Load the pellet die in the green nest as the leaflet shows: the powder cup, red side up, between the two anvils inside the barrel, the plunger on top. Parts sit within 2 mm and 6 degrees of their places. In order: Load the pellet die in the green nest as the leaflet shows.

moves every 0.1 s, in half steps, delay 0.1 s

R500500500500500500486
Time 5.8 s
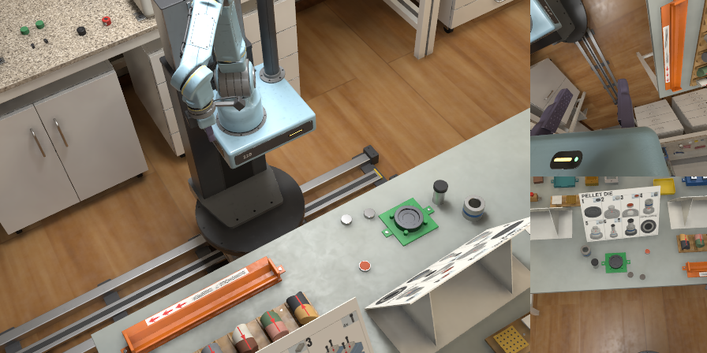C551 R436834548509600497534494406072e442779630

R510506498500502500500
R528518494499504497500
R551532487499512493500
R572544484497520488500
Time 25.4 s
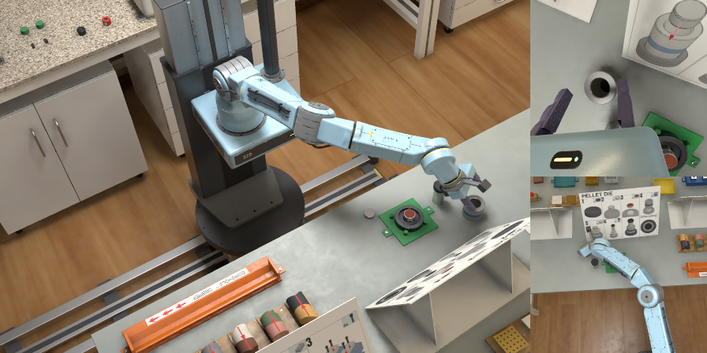C551 R606898530554580474457500410072e502850570

R500502500
hold
hold
hold
R505514503
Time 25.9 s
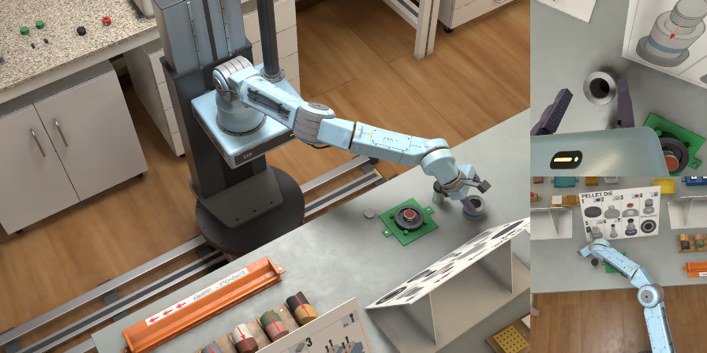C551 R606899530554580474457500410072e502850570

R509530504500500500496
R509540504
R503538504
R501528503
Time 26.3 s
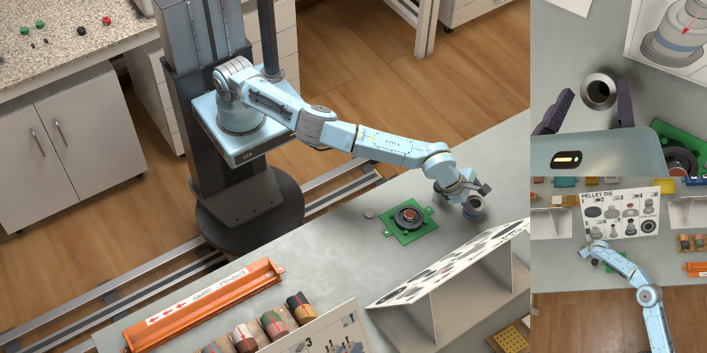C551 R607904530554580474457500410068e503853570

R500518500500500500491
R501508503
R501502503
hold
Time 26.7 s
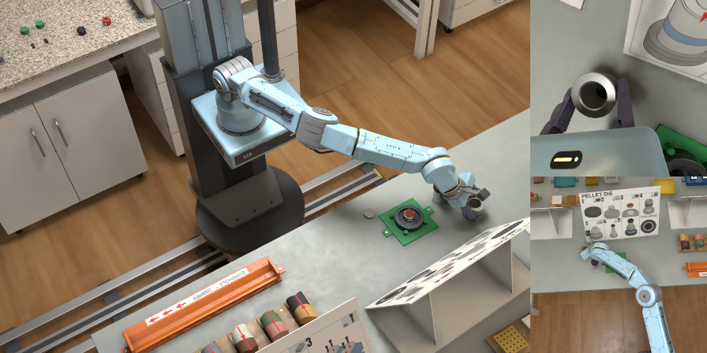C551 R607909531554580474457500410059e504854570

R502500501500500500487
hold
R499500502
hold
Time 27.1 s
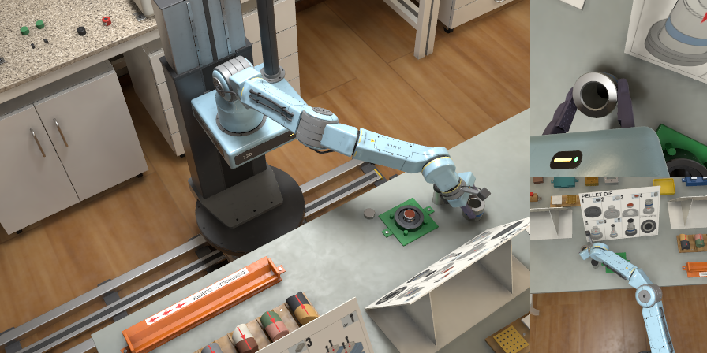C551 R607909531554580474457500410056e504854570

hold
hold
R500480500
R496458500500502500500
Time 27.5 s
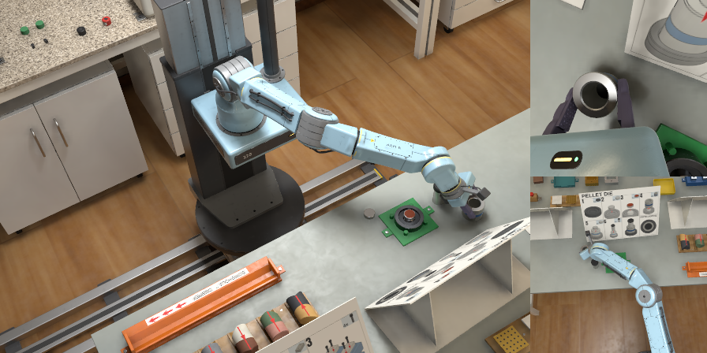C551 R607909531554580474457499410055e504854570

R480426499501508498500
R459408498502512496500
R434418494501516498500
R415440492501518498500
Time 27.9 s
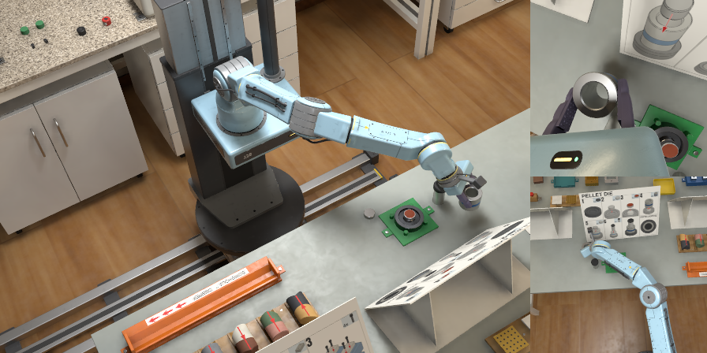C551 R601894531552580470451500413055e499844571

R402466490501520498500
R398482490502520501500
R395494491502518501500e425438503
R397504492501516498500
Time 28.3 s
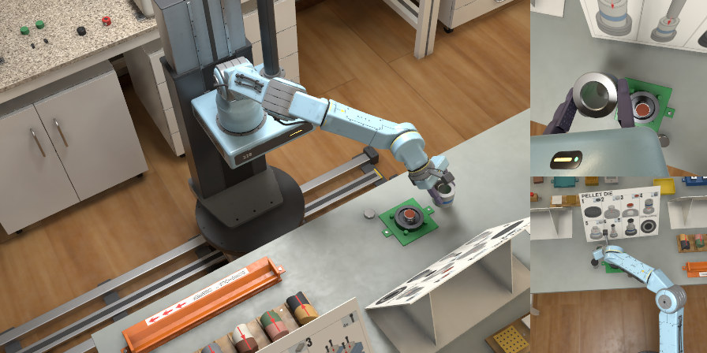C551 R580888529547580463439499421055e483826571

R406518492501514498500
R427528495500512500500
R455534496
R479530498
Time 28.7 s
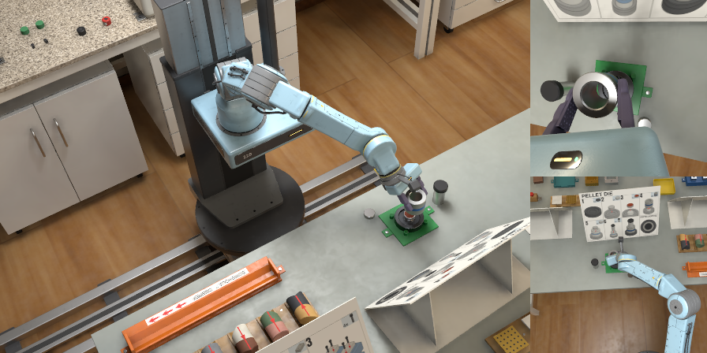C551 R561893527543580458431499427055e471816573

R491522500
R497510501
R499502502
hold
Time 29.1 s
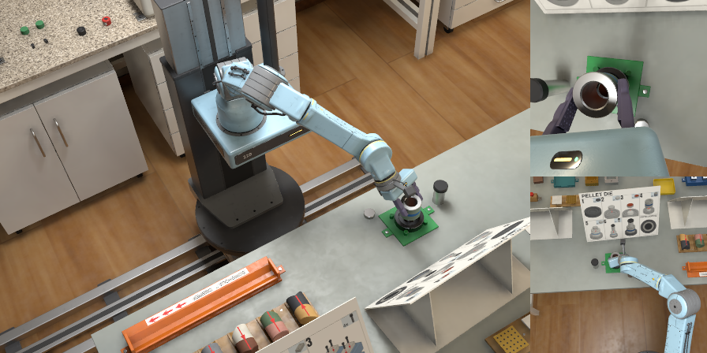C551 R560898527543580458431499427055e471817573

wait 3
R500498500501500498500
R500500500
R500504500
R499504502
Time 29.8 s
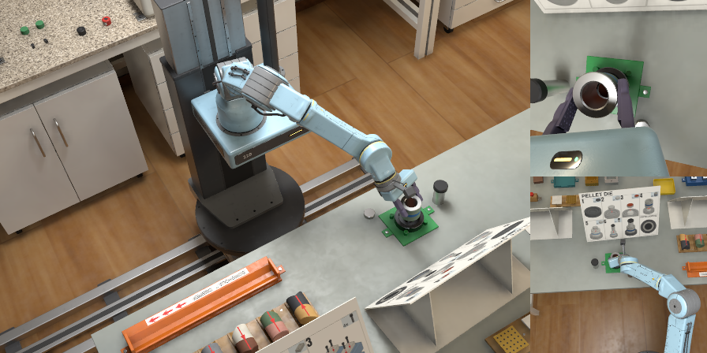C551 R560898527543580458431500427055e472817573

R499506502
R499506502
R499506502
R499504502
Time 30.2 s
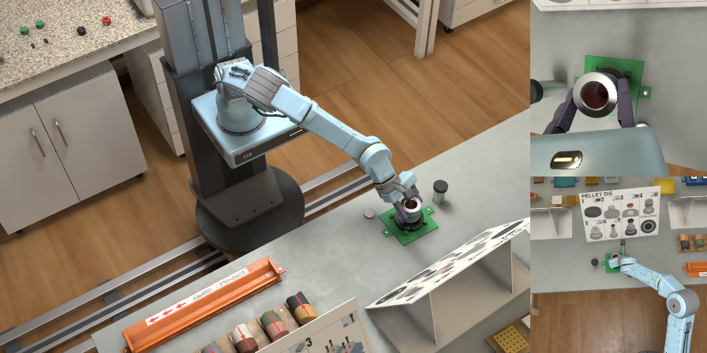C551 R560900527543580458431500428055e472818572

R499504502
R499506502
R499506502
R499506502
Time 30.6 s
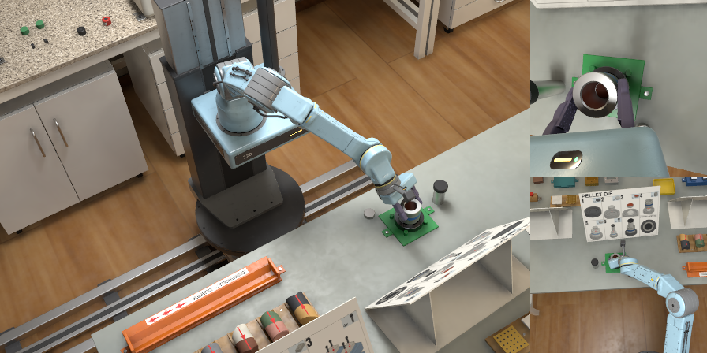C551 R560902527543580458431500427055e473818572

R499506502
R499504502
R500502500
R500502500
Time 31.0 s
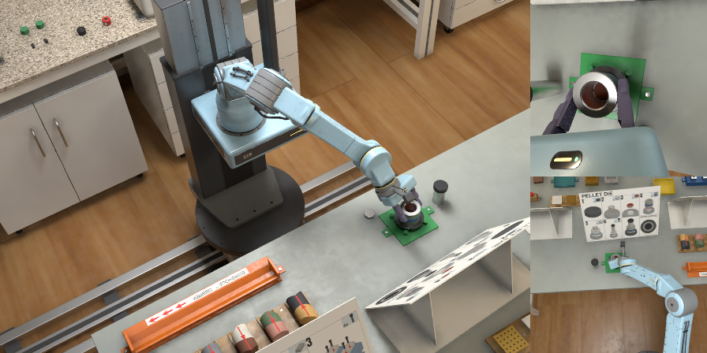C551 R560904527543580458431500427055e474819572

hold
hold
R500498500
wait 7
R500500500500500500512
hold
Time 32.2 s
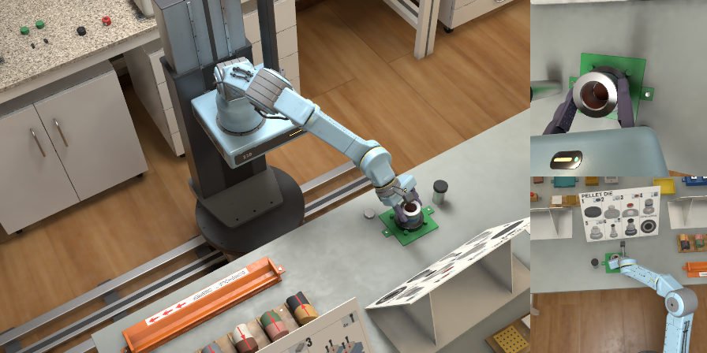C551 R560904527543580459431500427055e474819572

hold
hold
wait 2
R498500499
R497498496
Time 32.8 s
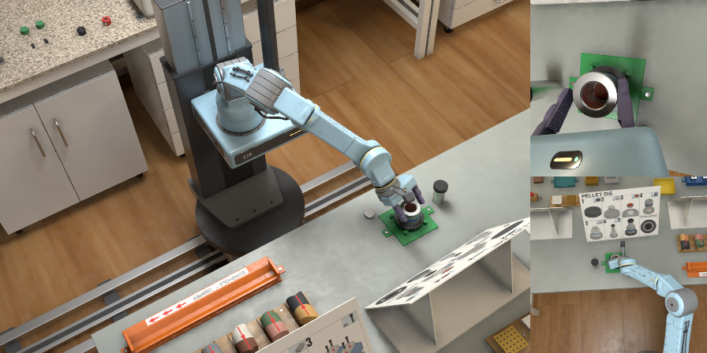C551 R560904527543580459431500427067e474819572

R497482496
R498464499
R492458503
R482466505498502499491
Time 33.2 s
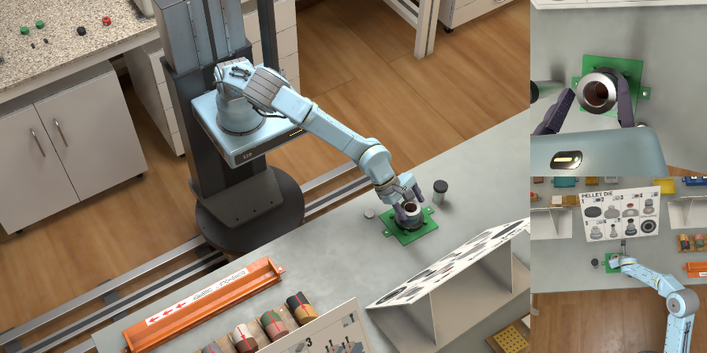C551 R559900527543580459431500427067e472817573

R461484512497504496500
R439502519494506495500e476454535
R434512521494508495500e475462528
R440518522496506494500e459486502
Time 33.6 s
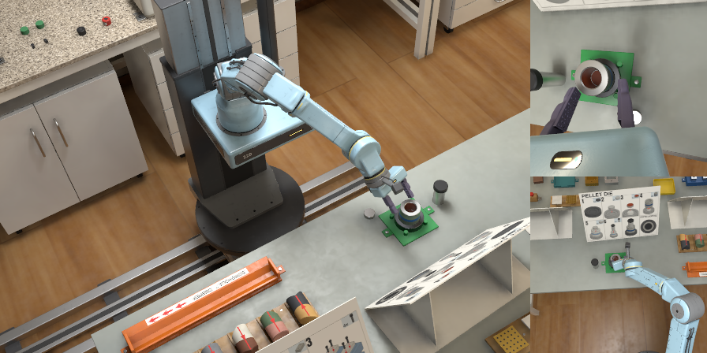C551 R551896529544578455429499430058e467809578

R444522519496506494500e446502483
R443524517494508495500e452506481
R447528517494506495500e454512480
R463530513e464518478
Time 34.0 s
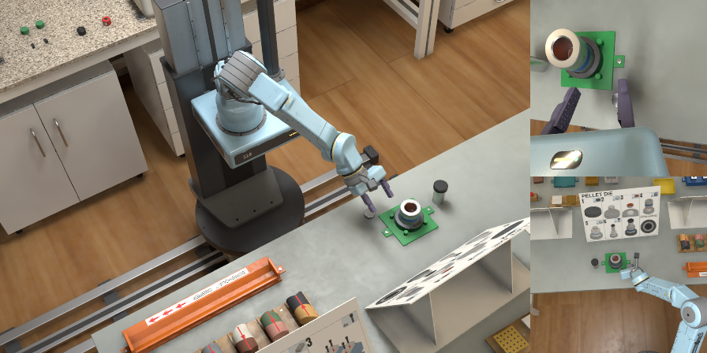C551 R536901534545573449425500434059e455809575

R479526507501502498500
R492518503
R497512501
R500506500
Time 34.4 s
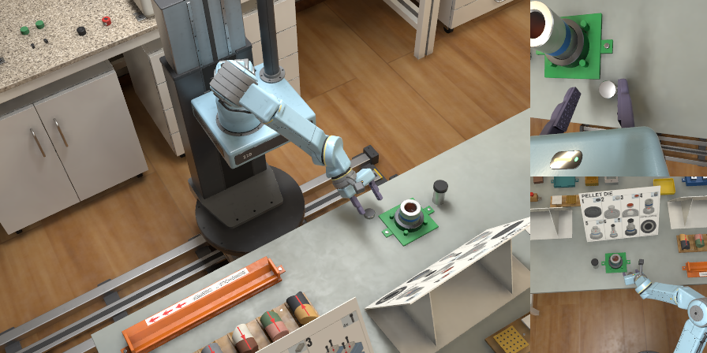C551 R532906536545573448424501435058e452812572

R500504500
hold
hold
hold
